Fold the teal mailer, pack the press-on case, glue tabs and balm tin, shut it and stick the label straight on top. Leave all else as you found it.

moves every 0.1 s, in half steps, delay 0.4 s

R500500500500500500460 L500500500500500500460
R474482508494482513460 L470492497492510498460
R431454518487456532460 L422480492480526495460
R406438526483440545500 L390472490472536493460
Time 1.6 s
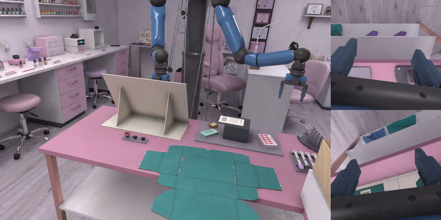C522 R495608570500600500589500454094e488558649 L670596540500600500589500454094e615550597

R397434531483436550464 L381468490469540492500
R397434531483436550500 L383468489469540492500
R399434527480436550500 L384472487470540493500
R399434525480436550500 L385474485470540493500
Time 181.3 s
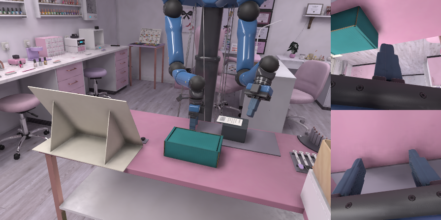C522 R539627512501600499526501596075e518573590 L587589462465583456568490428000e611574561

R532464493476446475500 L428508457487538472500
R534462494472446476500 L429506458487538472500
R531462495468448478500 L430506460487538472500
R529460496466450479500 L430504460487538472500
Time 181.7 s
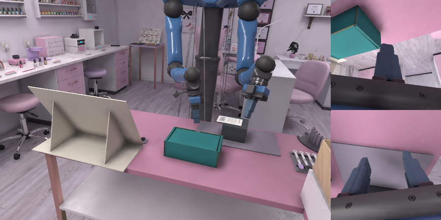C522 R542618512518598492495509599049e516574593 L581590459468584457558482420000e608572556

R528460498461450479500 L429506459487538472500
R524462496458452480500 L429506458487536472500
R524464496455456483500 L429506458485536471500
R523466498454456485500 L429506458485538471500
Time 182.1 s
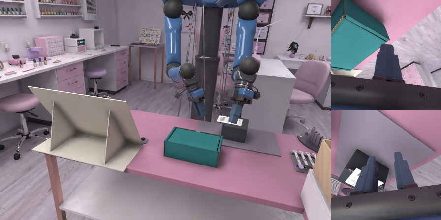C522 R549610510540590484460533585030e514575596 L565591449474587458527464411000e600566547

R520468500456460486500 L436504463488536474500
R511480501472476489500 L460500477492522485500
L487500494
R502498501
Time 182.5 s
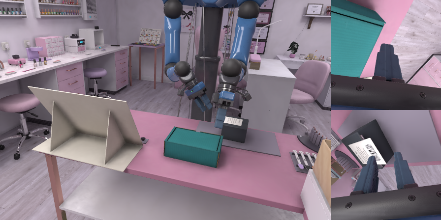C522 R555601509559577476441562551030e512577601 L549593440481587455492453412000e590557539

hold
hold
hold
R514528493493500486496
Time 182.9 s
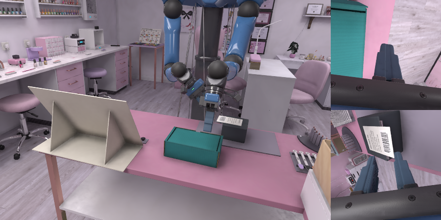C522 R557597509569567473438575525030e511577603 L539594435484587453471451418000e584551534

R528556489487500472500
R531560486487502472500
R534548485491502478500
R538534485495502487500
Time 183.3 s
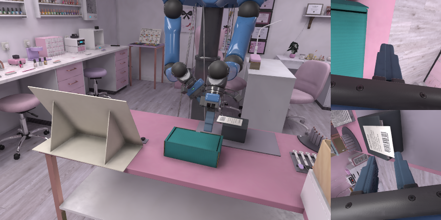C522 R557597509569567473438574525030e511577603 L540594435484587453471450418000e584551534

R538522485496502494500
R526512492499500497500
hold
hold
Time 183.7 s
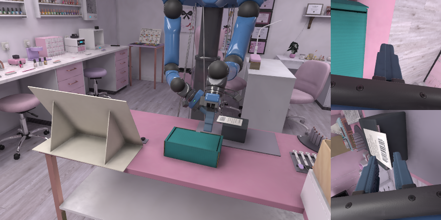C522 R564608506580550468454587518026e511578605 L540594435484587453472450418000e584551534

R499500502500500500474
R500500500
hold
hold
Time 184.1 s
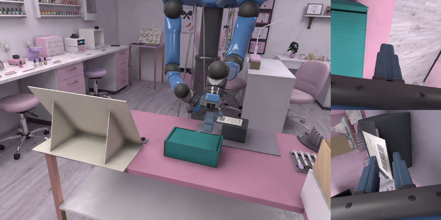C522 R570612504582547467456588518026e512577603 L540594435484587453472450418000e584551534

hold
hold
hold
hold
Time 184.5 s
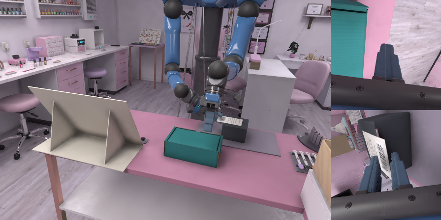C522 R569612504582547467457588518021e512577603 L540594435484587453472450418000e584551534

hold
hold
hold
R495486502
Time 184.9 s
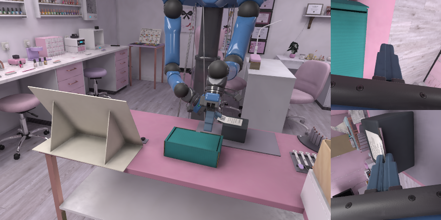C522 R570610504582545466458589517003e512577603 L540594435484587453472450418000e584551534

R491462505
R480448510
R472436511
R466430515
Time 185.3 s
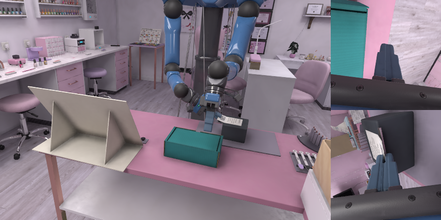C522 R570610504583545466458589517002e512577603 L540594435484587453472450418000e584551534

R466432515
R479458508
R495486502
hold
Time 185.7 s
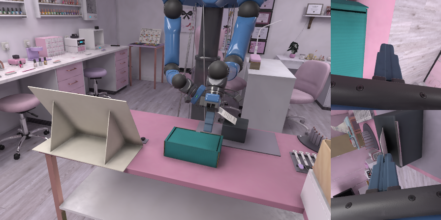C522 R565598506582547467457588518000e511578605 L540594435484587453471450418000e584551534

R500500500
R495500496498504499500
R480500473497530496500 L496498505
R462500449494556493500 L494498508
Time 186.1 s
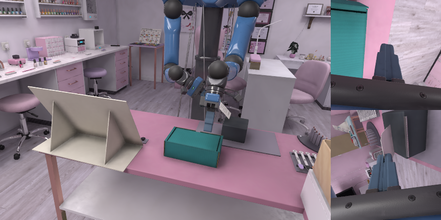C522 R561590508582547467456588518000e510578606 L540594435484587453472450418000e584551534

R456500439494568493500
R453500436496572494500
R454500438497570496500
R455500441498566499500
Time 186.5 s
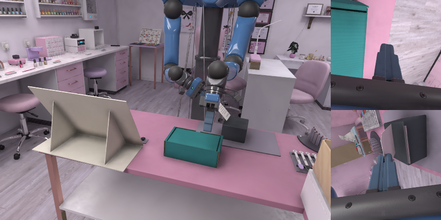C522 R558590503577545454461589523000e510578607 L539594435484587453472450418000e584551534

R456500444496562500500 L500500500501500498500
R457500446496560500500
R455502450496558500500
R450504452494558499500
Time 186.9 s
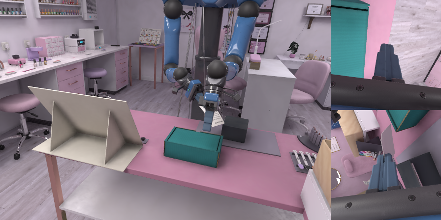C522 R548591490545542421480591537000e511579614 L539594436484587453472450418000e584552535

R447508453493558501500
R455512454493554501500
R468520456493546501500
R489530466496530500500
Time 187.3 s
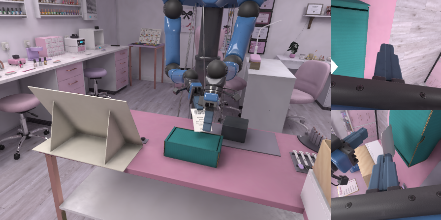C522 R538592478507539408497592539000e513579610 L539594436484587453471451418000e583551534

R507540481497516501500
R512546497
R510548507
R506546510
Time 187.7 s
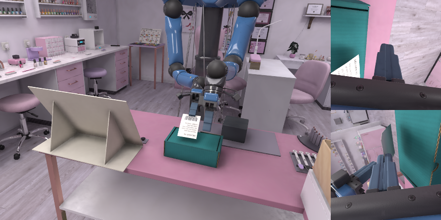C522 R529595468473535410510594533000e518576598 L539594436484587453471451418000e583551534

R505542509
R504526506
hold
hold
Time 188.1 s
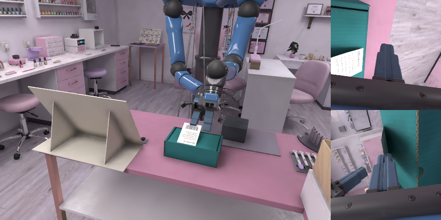C522 R531606468469534411511594532000e521574594 L539594436484587453471451418000e583551534

R500500500
hold
hold
hold
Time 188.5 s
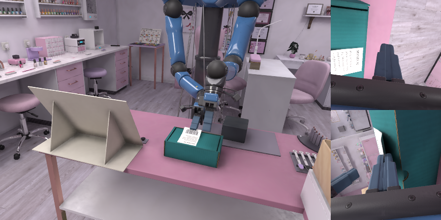C522 R532610469469534411511594532000e522574594 L539594436484587453471451418000e583551534

hold
L501498503
hold
hold
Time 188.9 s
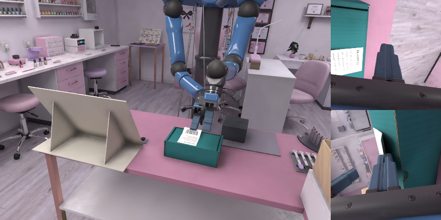C522 R532610469469534411511594532000e522574594 L539594436484587453471451418000e583551534

hold
L476522517504500500500
L454544536510500498500
L446550543512500497500
L450548540511500496500
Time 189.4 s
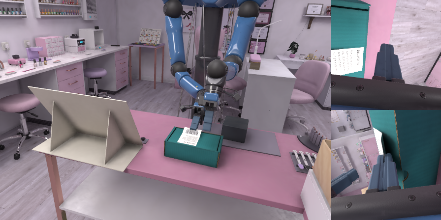C522 R532610469469534411511594532000e522574594 L539594436484587453471451418000e584552535

L460548534511500496500
L470546526511500496500
L485540513510500498500
R500498500500500500516 L495536506508500497500
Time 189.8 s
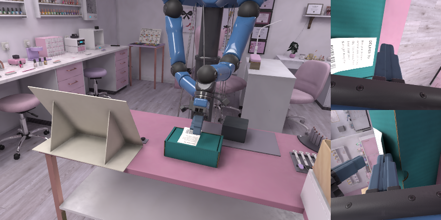C522 R532610469469534411511594532000e522574594 L530602443486590460471457415000e580551536

R501492503 L501520503
R503490504
R503494504
R502498505501500498500 L501512503502500501500
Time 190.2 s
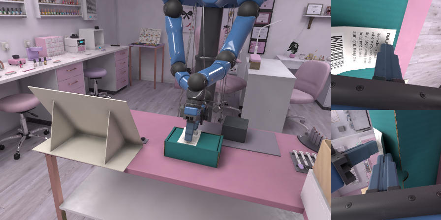C522 R532610469469534411511594532000e522574594 L525612448488593466470465412000e575546534

R507500523
R511500543
R503496555 L501510503
R489488557
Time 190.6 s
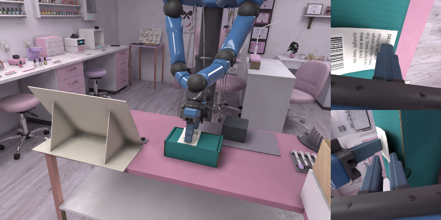C522 R532608469469534411511594532016e521574594 L525613448489594467469465411000e574544533

R469478556
R453470557
R443464559
R442464557
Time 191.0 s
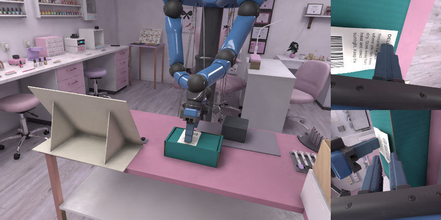C522 R533608479470535411512594533016e520577602 L525613448489594467470465411000e574544533

R464478534 L503502512
R487494509 L507496523500500500500
L510496525
L510500520
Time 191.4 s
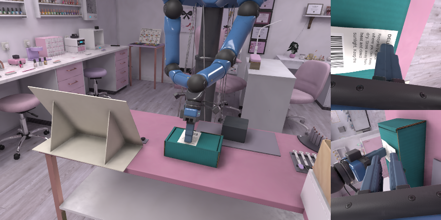C522 R523601493470535411512594533016e513580617 L525613448489594467470465411000e574544533

R503498499 L506506516
L504510511
L506504516
L509498524
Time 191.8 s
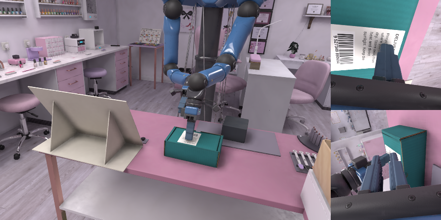C522 R520599495470535411512594533016e510580623 L526612452489594467470465411000e576551538

R500500500 L509496524
L508500521
L504508515
L504512511
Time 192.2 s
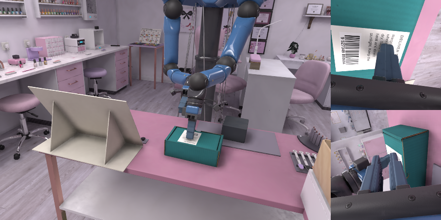C522 R520599495469534411512594532016e510580622 L527613455489594466470465412000e578554541

L506504516
L508498526
L508498526
L507500519
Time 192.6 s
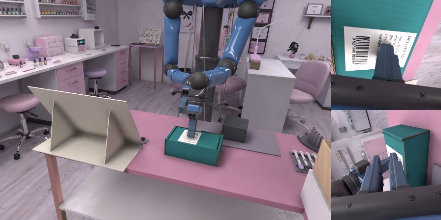C522 R520599495469534411512594532016e510580622 L529613459488593466470464412000e580558545

L505506513
L504510511
L506504516
L509498524
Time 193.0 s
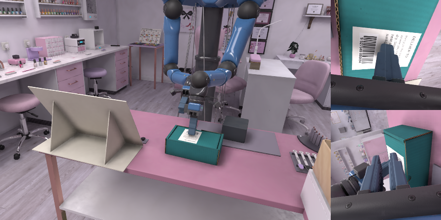C522 R520599495469535411512594533016e510580622 L530613464489594467470465411000e582562549

L509498524
L507500519
L505508513
L503512508
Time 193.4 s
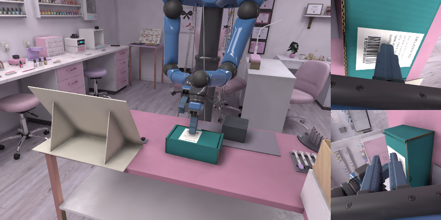C522 R520599495469535411512594533016e510580622 L531613467489594467470465412000e583563551

L502512505503500499500
hold
hold
hold
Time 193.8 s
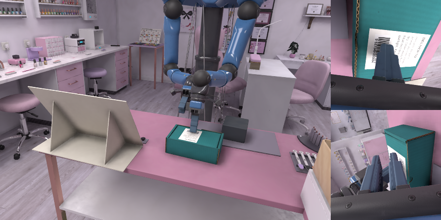C522 R520599495469534411512594532016e510580622 L532613470488593466470464412000e585566554

hold
R498502499
hold
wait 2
R501498498499500502540 L512484493496500503500
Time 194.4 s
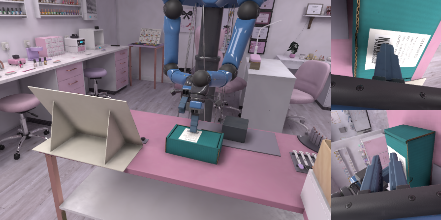C522 R520599495469534411512594532016e510580622 L532613470489593466470464412000e585566555

R501498498499500502540 L527458480489500504500
R502498501500500500540 L548444463482500505500
R502498501500500500540 L565448456481500507540
R502500501500500500540 L575452449481500507540
R500500500500500500540 L580454447481500507540
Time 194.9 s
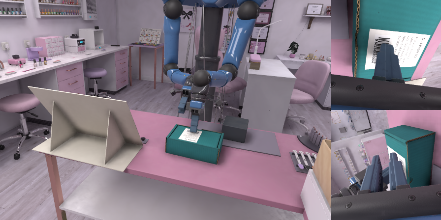C522 R520599495469534411511594532016e510580622 L533612470488593465470463412000e586567555

R500500500500500500532 L583456446484500506540
L579460451485500504540
L549474470490500502540
L515492492497500501540
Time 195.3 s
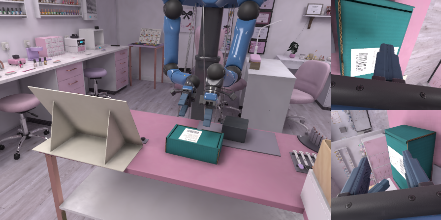C522 R520599495469534411511594532062e510580622 L546601460484587453472451418006e592569556

L500500500500500500530
L497500501
hold
R500500500
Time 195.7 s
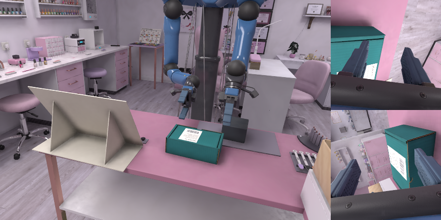C522 R520599495469534411511594532094e510580622 L562593450481581445474441423064e599570555

R514508498503500499460
R538520494505502498460
R555528491505502498460
R560532491507502499500
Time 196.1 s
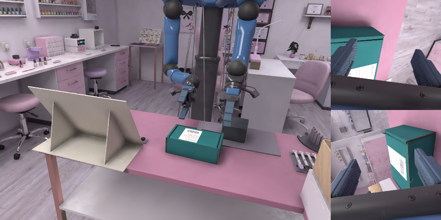C522 R520599495469534411511594532094e510580622 L562593450481581445474441423094e599570554

R560532491508502497500 L486504502504500497460
R558530490508500497460 L461512508512500494460
R550534488506500496460 L442516510519500493460
R538538485506500496462 L435518511520502494500
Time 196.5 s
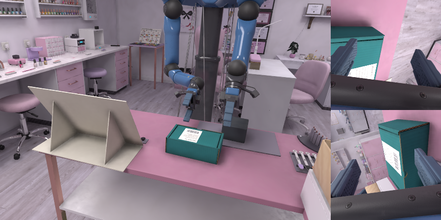C522 R527603494469537412512593535093e513580618 L562593450481581445474441423094e599570554

R522542482 L435518511521502492460
R504542478503500499500 L438518510521500492460
R495538473 L438518510520500494460
R490528469 L439518513520502494460
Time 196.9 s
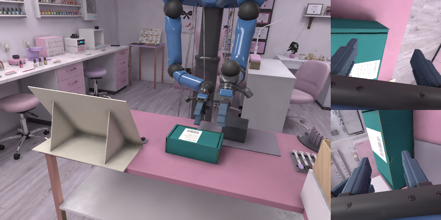C522 R539609492468541415514591539054e518579610 L556595451483585450472447420091e594567551

R490518471 L439518513520502492460
R491508473 L438518510520502492462
R490502475 L450514507515502496500
R489498472 L476504504507500499500
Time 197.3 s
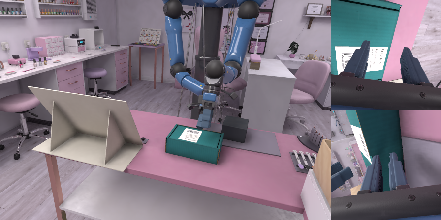C522 R542619486468544416515590541016e521577604 L540600454488593466469464412053e585559543

R491498473 L496500503
R493498472
R492500479
hold
